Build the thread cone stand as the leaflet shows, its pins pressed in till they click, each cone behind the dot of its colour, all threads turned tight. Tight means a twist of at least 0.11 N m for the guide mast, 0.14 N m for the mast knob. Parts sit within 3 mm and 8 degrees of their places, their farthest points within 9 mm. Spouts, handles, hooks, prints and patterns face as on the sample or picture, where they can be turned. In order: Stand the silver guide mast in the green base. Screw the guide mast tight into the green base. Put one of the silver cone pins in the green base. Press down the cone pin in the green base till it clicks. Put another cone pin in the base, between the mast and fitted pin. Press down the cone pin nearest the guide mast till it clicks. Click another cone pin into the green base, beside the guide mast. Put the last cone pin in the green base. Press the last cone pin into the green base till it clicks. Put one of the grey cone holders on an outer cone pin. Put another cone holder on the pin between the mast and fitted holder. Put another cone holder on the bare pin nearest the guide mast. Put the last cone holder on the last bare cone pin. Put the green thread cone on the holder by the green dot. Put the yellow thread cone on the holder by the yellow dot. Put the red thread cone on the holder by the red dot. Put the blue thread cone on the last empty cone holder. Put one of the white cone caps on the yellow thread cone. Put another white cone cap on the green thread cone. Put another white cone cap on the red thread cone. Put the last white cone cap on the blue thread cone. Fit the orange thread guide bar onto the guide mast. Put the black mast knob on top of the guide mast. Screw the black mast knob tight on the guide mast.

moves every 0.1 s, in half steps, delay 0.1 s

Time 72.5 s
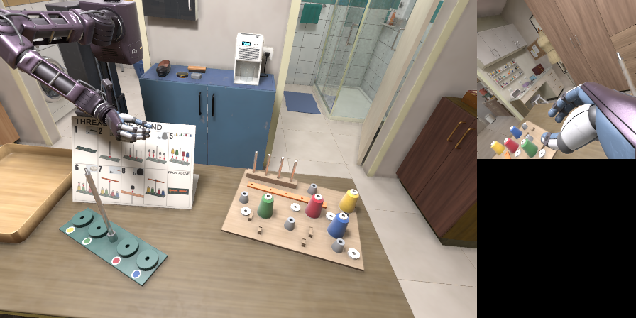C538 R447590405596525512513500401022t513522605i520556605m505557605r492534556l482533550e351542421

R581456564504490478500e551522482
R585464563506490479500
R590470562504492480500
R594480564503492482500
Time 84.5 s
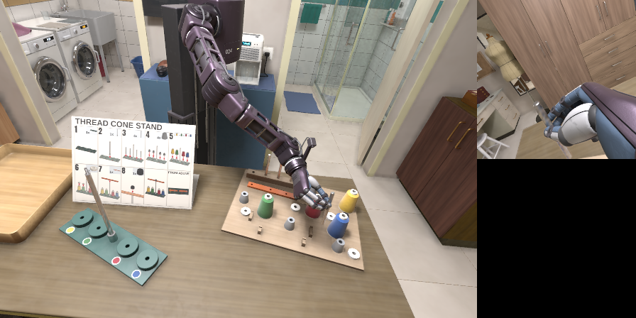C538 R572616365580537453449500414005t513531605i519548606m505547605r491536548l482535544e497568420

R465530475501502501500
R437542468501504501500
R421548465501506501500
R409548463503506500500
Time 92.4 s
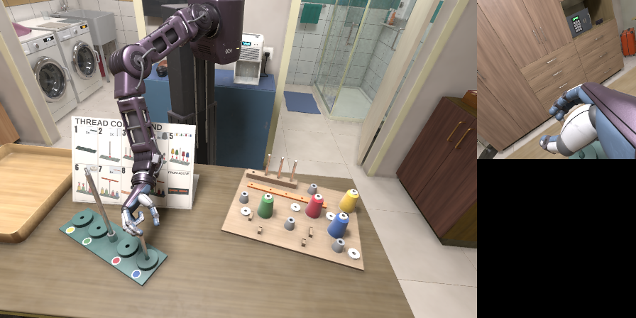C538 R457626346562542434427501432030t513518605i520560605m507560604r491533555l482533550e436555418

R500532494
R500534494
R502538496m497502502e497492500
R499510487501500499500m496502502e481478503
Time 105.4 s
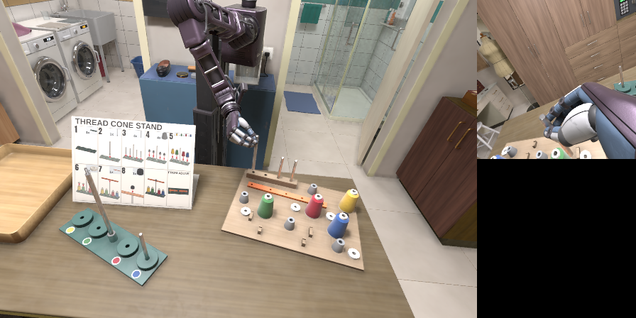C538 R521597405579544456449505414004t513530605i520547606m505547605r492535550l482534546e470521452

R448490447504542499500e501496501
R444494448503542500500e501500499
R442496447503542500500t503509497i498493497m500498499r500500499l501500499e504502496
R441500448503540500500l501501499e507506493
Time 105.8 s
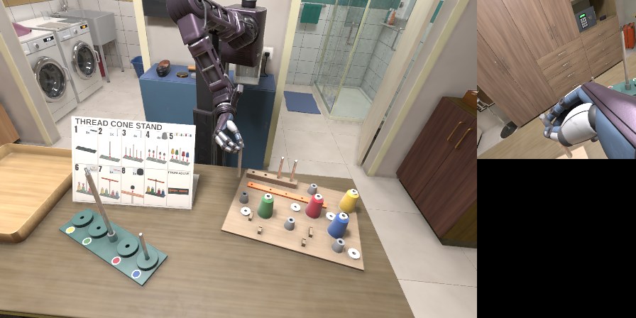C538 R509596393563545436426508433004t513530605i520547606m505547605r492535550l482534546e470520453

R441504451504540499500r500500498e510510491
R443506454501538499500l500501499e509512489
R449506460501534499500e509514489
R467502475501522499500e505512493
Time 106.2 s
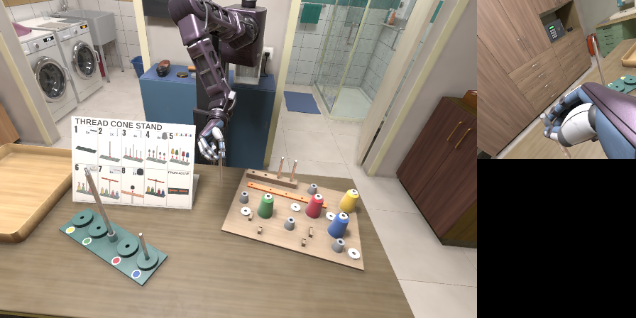C538 R496597382544545423411510455004t513530605i520547606m506547605r492535549l482535544e471521452

R491500492t503508498i499493498
Rt502507498i499494498m500499500
Rr500500501l500499501
hold
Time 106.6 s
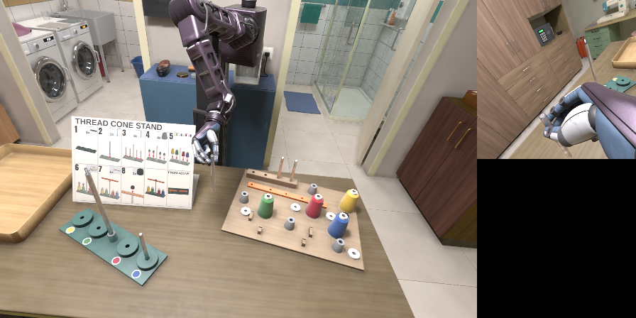C538 R493597380539546420408511461004t513530605i520547606m506547605r492535548l482535544e472522451

hold
B501499499
B506494490
B516485473
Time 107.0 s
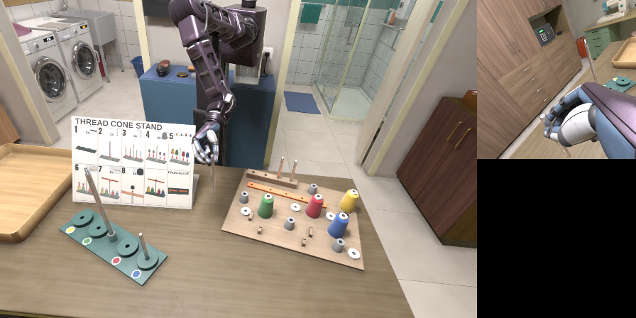C538 R493597380539546420408511462004t513530605i520547606m506547605r492535549l482534545e472522451

B527474455
B535465443
B538461436
R508512485501500501500 B539459434
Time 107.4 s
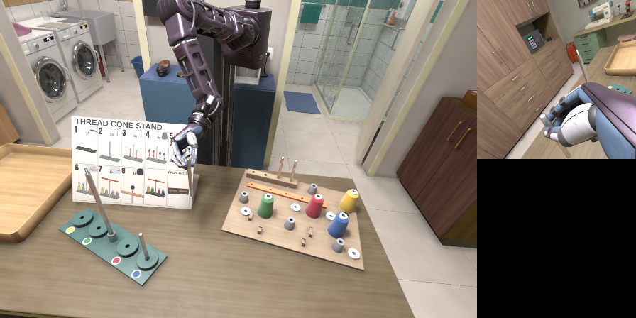C538 R476595372528545415404511474004t513530605i520547606m506547605r492535549l482534545e467523443

B534466444
B524477463
B510490482
R495488518
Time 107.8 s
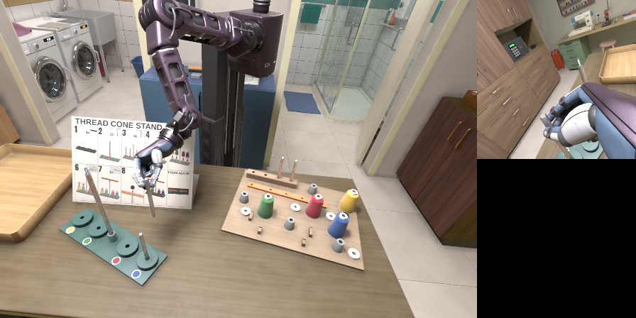C538 R457598356515546413401511488004t513530605i520547606m506547605r492535549l482534545e457525430

hold
hold
hold
hold
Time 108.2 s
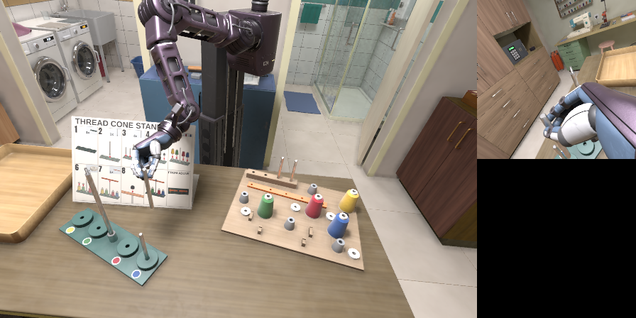C538 R457596361515545412401511488004t513530605i520547606m506547605r492535549l482534545e456524431

hold
hold
hold
hold
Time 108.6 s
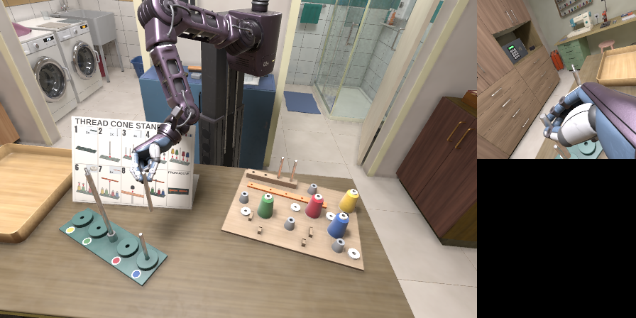C538 R456596359515546412401511488004t513530605i520547606m506547605r492535549l482534545e456525431

hold
R500506494
R500514494e492490515
R502528496e492506515
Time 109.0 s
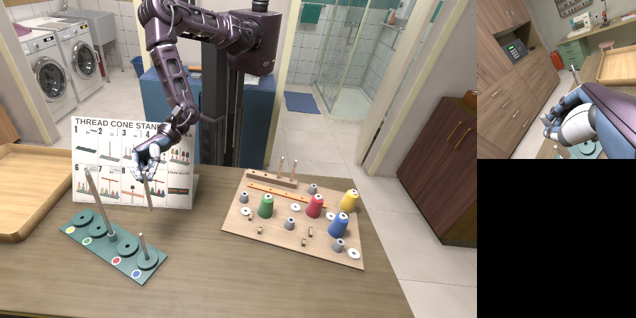C538 R456597360515546412401511488004t513530605i520547606m506547605r492535549l482534545e456525431

R500544494e493520514
R500558494e494530511
R500554494e494528511
R500544494e492520515
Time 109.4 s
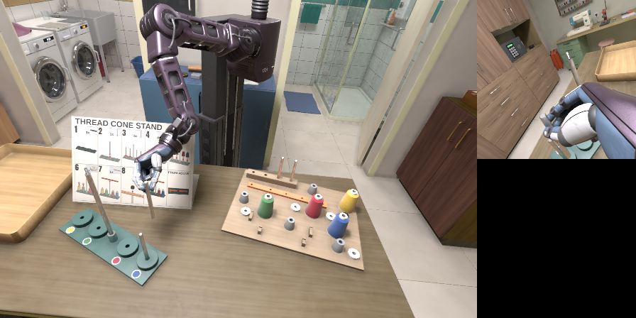C538 R456606360515546412401511488004t513530605i520547606m506547605r492535549l482534545e456532430

R500540494e492518518
R500542494e492522518
R500550494e492526515
R500548494e492524515
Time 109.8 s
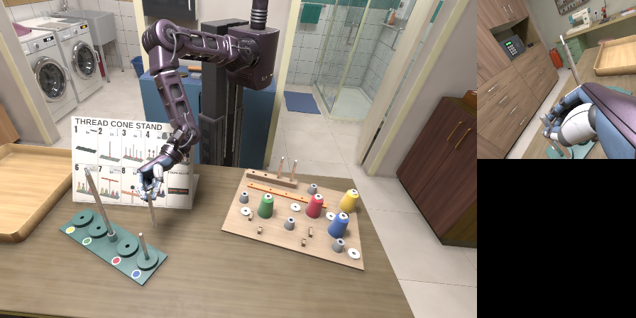C538 R456614360515546412401511488004t513530605i520547606m506547605r492535549l482534545e456540430

R500546494e492522515
R502540496e492518518
R500530497e490512522
hold
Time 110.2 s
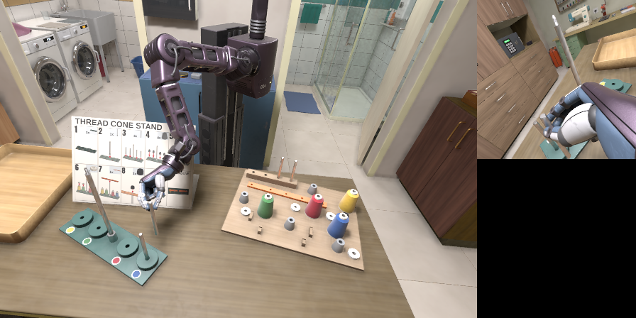C538 R456622360515546412401511488004t513530605i520547606m506547605r492535549l482534545e456549430

hold
hold
hold
hold
R491496490501508499500
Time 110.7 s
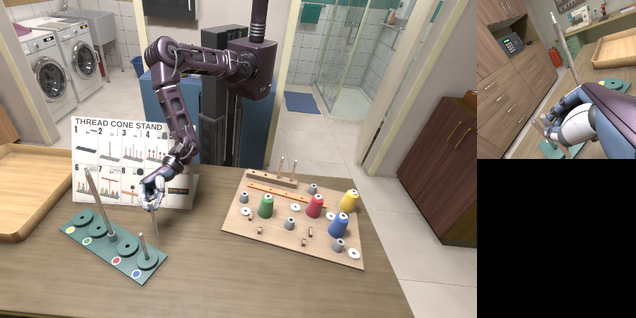C538 R456623360515546412401511488004t513530605i520547606m506547605r492535549l482534545e456551431

R480488483501516499500
R463488477501524499500
R448496471501528499500
R438514472501532499500
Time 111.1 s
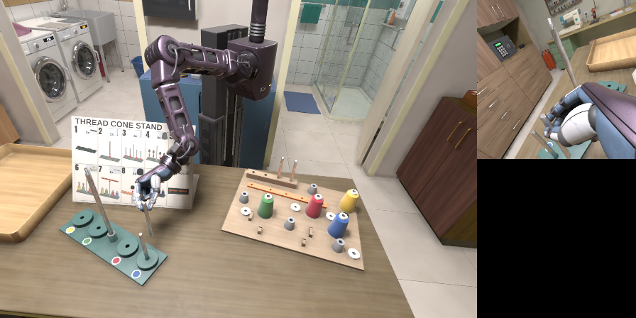C538 R452621358507546411401512498004t513530605i520547606m506547605r492535549l482534545e457550431

R438528475501532499500
R452540481501526499500
R468542488500518500500i499494498m499498499
R483530493500510500500t502508498
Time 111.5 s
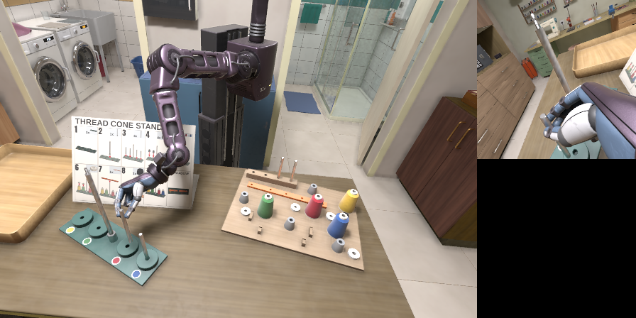C538 R439625354489547412403513519004t513530605i520547606m506547605r492535549l482534545e459556427

Rt501507498i499495498
R500504494500502500500m500499499
Rt502507498
hold
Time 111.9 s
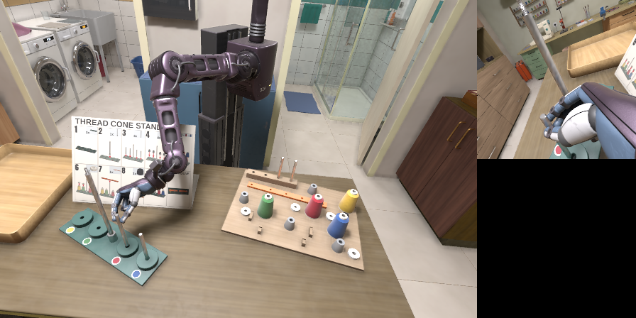C538 R437628354485547413404513523004t512530605i520547606m505547605r492535549l482534545e460559425

R499506496
R499508499
R497512500
R497512500
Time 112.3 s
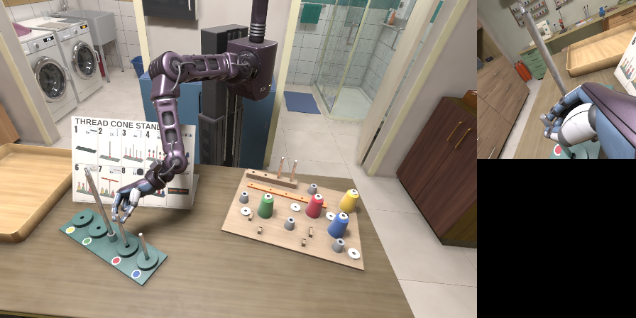C538 R437628354485547413404513524004t513530605i520547606m505547605r492535549l482534545e460559425

R497514497
R499514496
R500514494
R502514493
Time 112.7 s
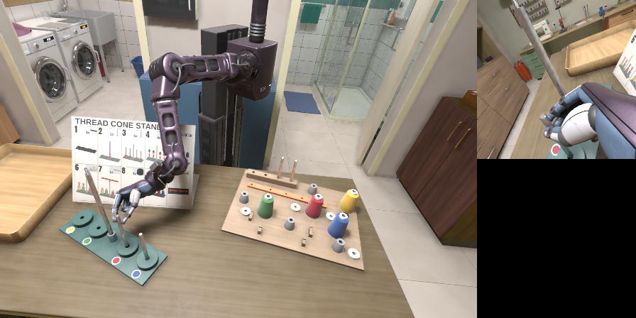C538 R437630355485547413404513524004t513530605i520547606m505547605r492535549l482534545e460560425

R502512490
R504510489
R504508489
hold
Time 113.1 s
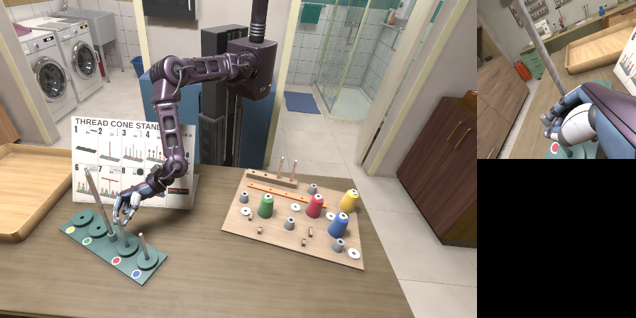C538 R437632354485547413404513524004t513530605i520547606m505547605r492535549l482534545e460562424

hold
hold
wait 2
R499508490
hold
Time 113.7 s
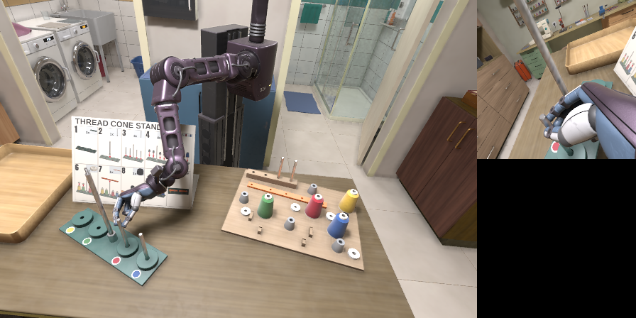C538 R437632354485547413404513524005t513530605i520547606m505547605r492535549l482534545e461562424

R499508490
hold
R500504494
hold
Rt502505498m500499500
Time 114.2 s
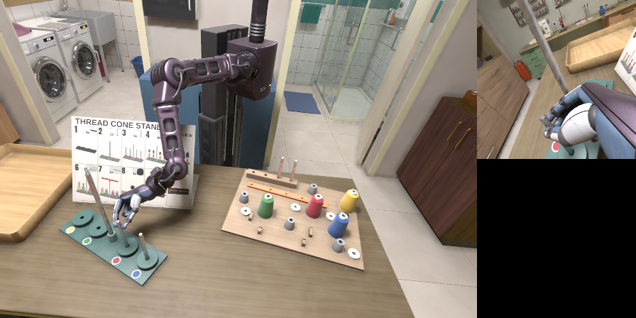C538 R437633353485547413404513524005t513530605i520547606m505547605r492535549l482534545e461563424

Rt501502499i500498499
Rt500499500i500501500m500501500
Rt500497500i500503500m500503500
Rt500496500i500505500m500506500
hold
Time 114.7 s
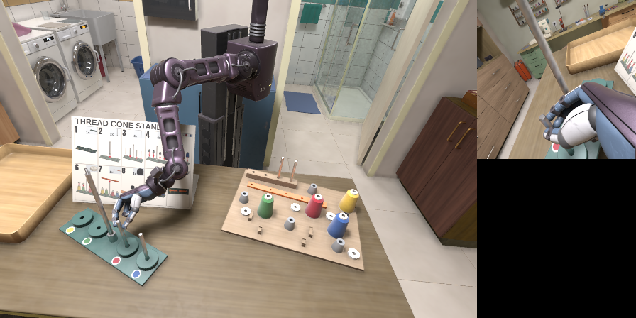C538 R437633353485547413404513524009t512528605i520549606m505549605r492535549l482534545e461563424

Ri500503500m500502500r500500502l500500501
Rl501499502
R500500494t500496500i500505500m500504501l501498503
R500476494t500493500i500508500m500508501r500500502
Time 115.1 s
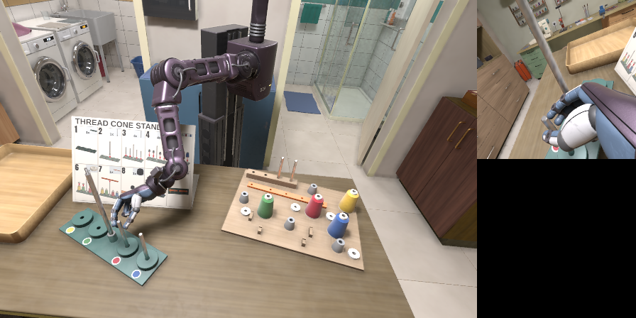C538 R437633353485547413404513524015t512525605i520553606m505552605r492535551l482533546e461563424

R500448494l500500501e474446534
R503442492m500505500r500500502l500500501e475444535
R508454491l500500501
R519478483r500500502
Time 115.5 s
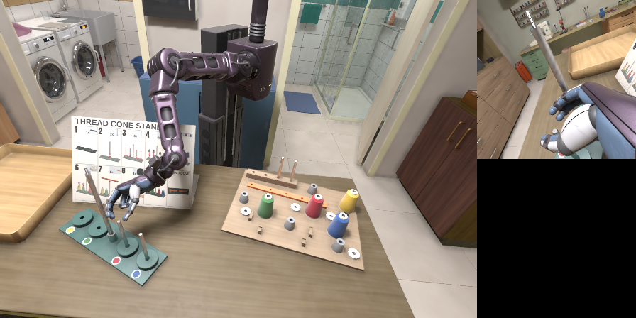C538 R437623353485547413404513524029t512519605i520560606m505560605r492535553l482532548e458557427

R528496475l500500501
R523504477r500499501
R509504486
Rr500499501l500501501
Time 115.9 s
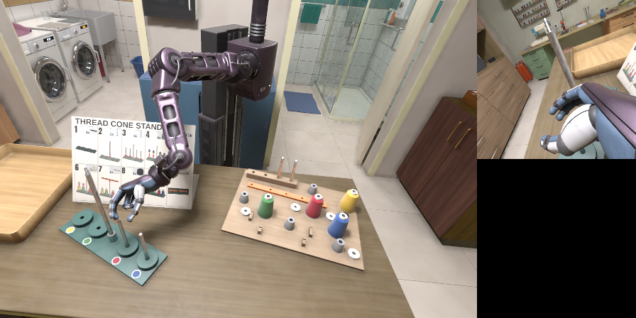C538 R442621350485547413404513524030t512518605i520561606m505561605r492534555l482532549e459557426

hold
hold
R502504493
R503508495
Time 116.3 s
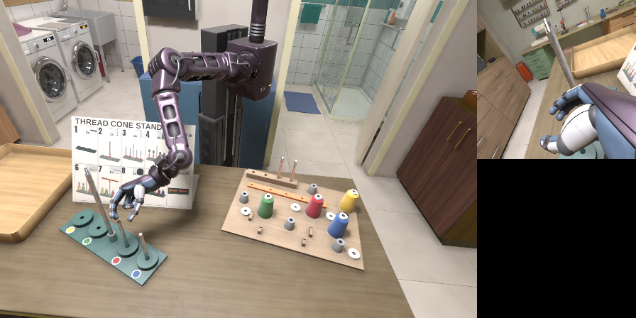C538 R442621350485547413404513524030t512518605i520561606m505561605r492534556l482533550e459557426

R505512493
R505514493
R503514495
R502514496
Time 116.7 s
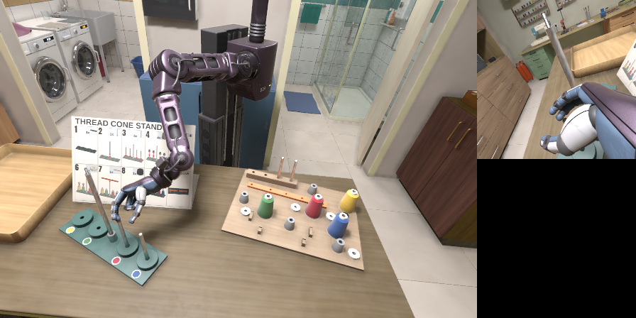C538 R442622350485547413404513524030t512518605i520561606m505561605r492534556l482533550e460558426

R500514497
R497514497
R497514497
R497516497
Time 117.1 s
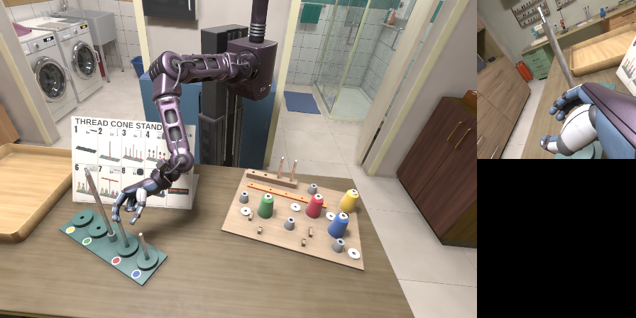C538 R442624351485546413404513524030t512518605i520561606m505560605r492534556l482533550e460559425

R500520494
R502522493
R502524493
R500526494m499504501
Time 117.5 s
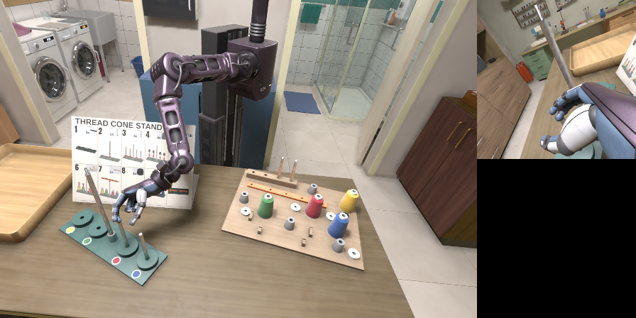C538 R442625351484546412404513524029t512518605i520561606m507558604r492534556l482533550e460560425

R502530493m497504502
R502534493m496505502
R502536493m495506503
R501508492503500497500m495507503
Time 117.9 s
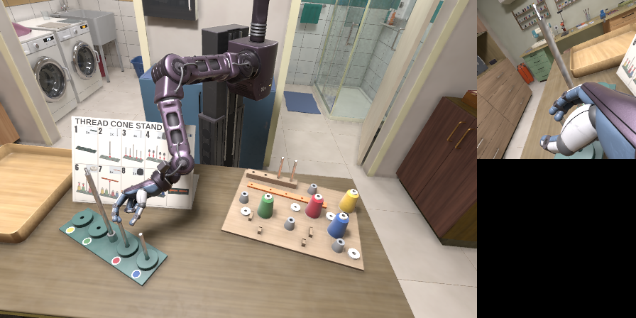C538 R442626351484545412404512524028t512518605i520560606m508557604r492534556l482533550e461561424

Rm494508503
Rm494508502
hold
Rm496510503
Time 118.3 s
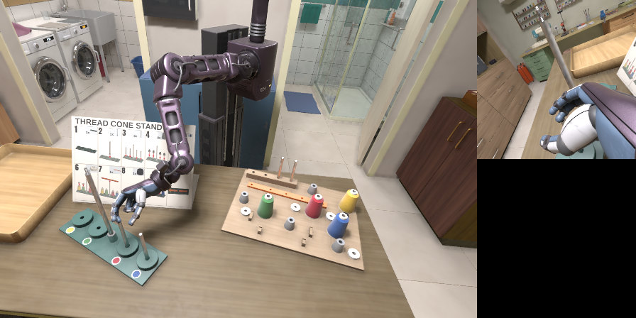C538 R441625350484545412404512524028t512518605i520561606m505558605r492534556l482533550e460560424

hold
R503502497503500495500m497510502
R504478499506498492500m497510502
R504468499505500493500m497509501
R503476497502500496500m500501500
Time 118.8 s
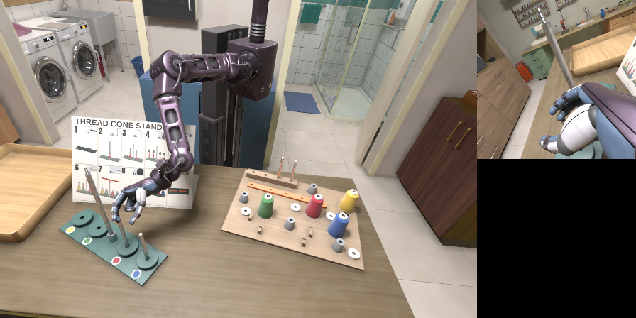C538 R442623351485547413404514524032t512518605i520561606m503564606r492534556l482533550e460558426

Rm503495499
Rm503493499
Rm502495499
hold
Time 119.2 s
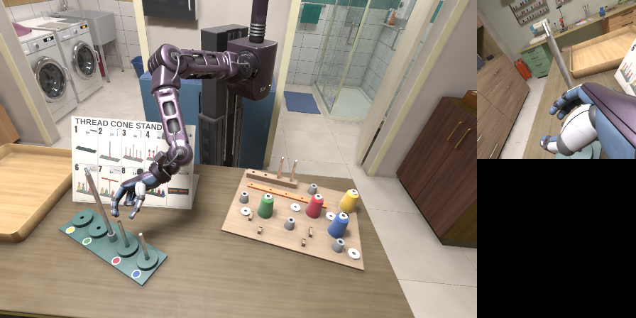C538 R442620351486548413404515524031t512518605i520561606m504563606r492534556l482533550e459555427

hold
R501498510501494501500t501503499i499498499m500498499
R503492524503488503500t501509498i499495499m500496499r500500499l500500499
R502494520504490502500t500503500i500498500m500498500
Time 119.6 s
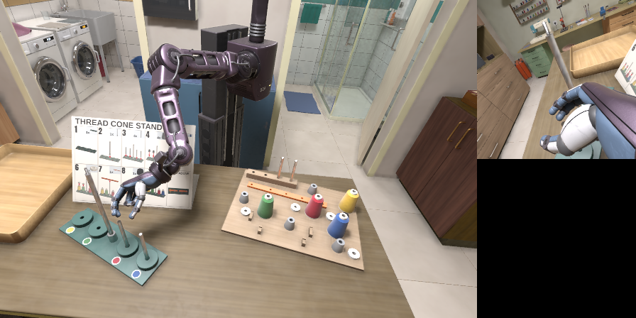C538 R442620352487548413404515522029t512519605i520560605m505560605r492534556l482533550e459554427

R500500506t501508498i500496499m500496499r500500498l500500498
Rt500497501i500501501m500501501r500500501l500500501
Rt500504499i500498499m500497499r499500500l501500500
Rt499496501i500502500m500501500r500500501l500500501
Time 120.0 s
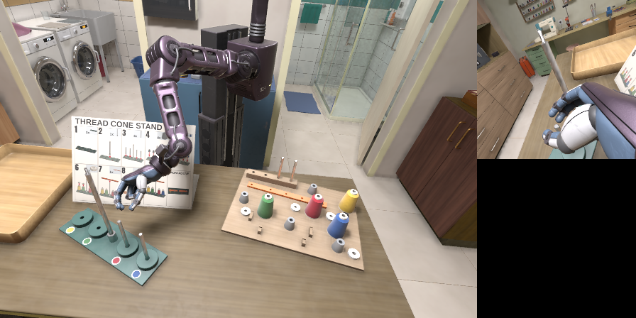C538 R443618355491550414403514518018t513525603i520556605m505557605r492534554l482533549e458551430

Ri500500501m500499500
Rt500497501i500501501 B500500501
B496501508
B489501520
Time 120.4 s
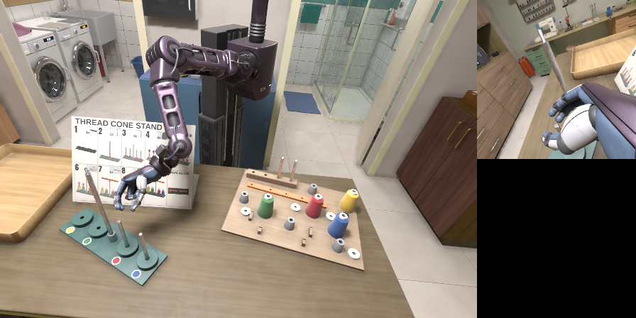C538 R443618355491550414403514518022t512522604i520557606m505557605r492534555l482533550e458551430

B480502535
B473503549
B468504559
B463503567
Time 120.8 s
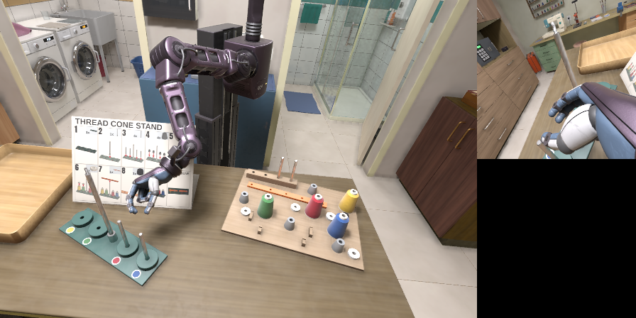C538 R454619354499550413401514509022t513522604i520557605m505556605r492534555l482533550e462550429

B460503572
B460503574
B461503573
B463503567
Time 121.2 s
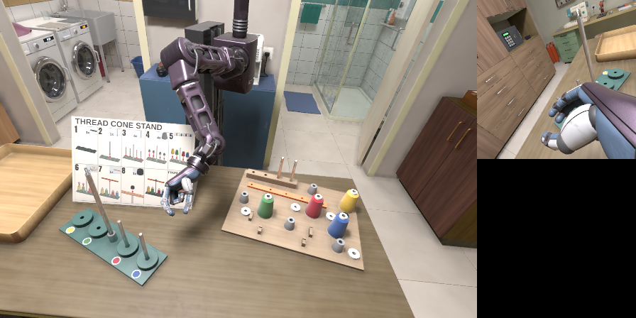C538 R478618355517550415402514488022t513522604i520557605m505556605r492534555l482533550e470551430

B467503560
B473502549
B480501537
B488500522
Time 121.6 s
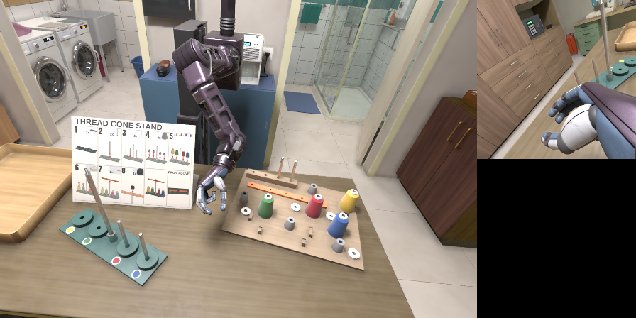C538 R500620358532550420405514470022t513522604i520557605m505556605r492534555l482533550e477550432

B495500510
B495503510
B490508521
B483514537
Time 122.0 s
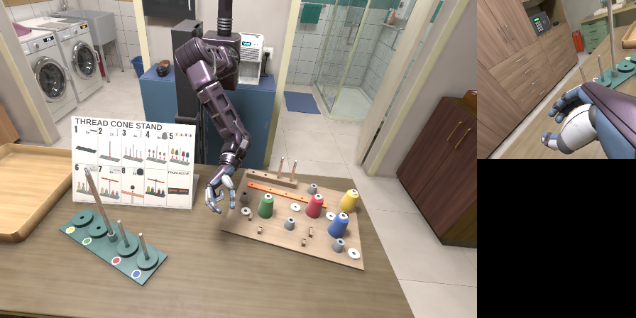C538 R505619360536550421407514466022t513522604i520557605m505556605r492534555l482533550e478548434

B477518550
B472521561
B468522568
B466523573
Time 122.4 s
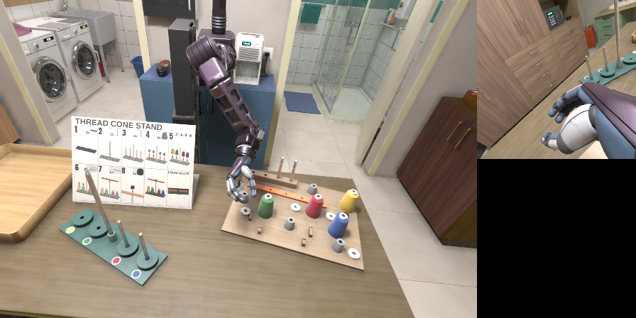C538 R522619373547550427413514453022t513522604i520557605m505556605r492534555l482533550e484547442

B465523574
B467522571
B469521567
B473518558
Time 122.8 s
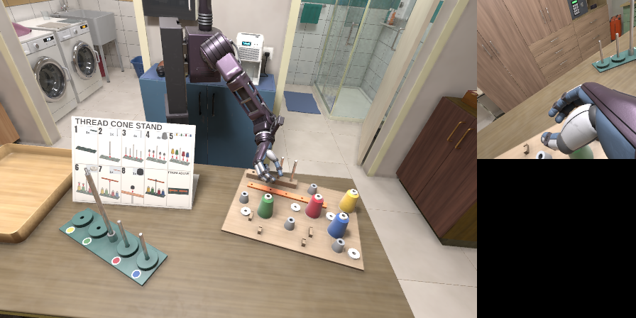C538 R544619396561550439425514436022t513522604i520557605m505556605r492534555l482533550e492548455

B479515546
B485511533
B492506519
hold
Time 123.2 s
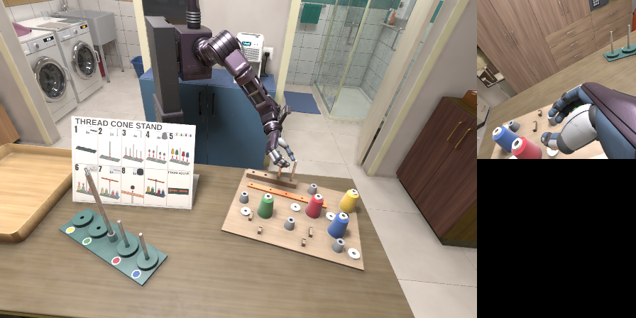C538 R555619413570550448435514425022t513522604i520557605m505556605r492534555l482533550e496548465

hold
hold
hold
hold
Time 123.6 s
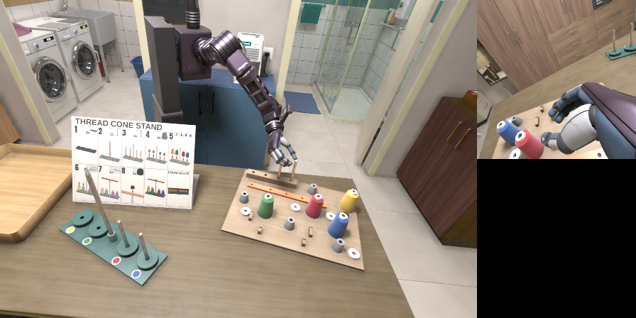C538 R557619415570550449436514425022t513522604i520557605m505556605r492534555l482533550e497548466

R491492511499494501500
R482488519498486504500
R465490533497478505500
R455496545494474505500
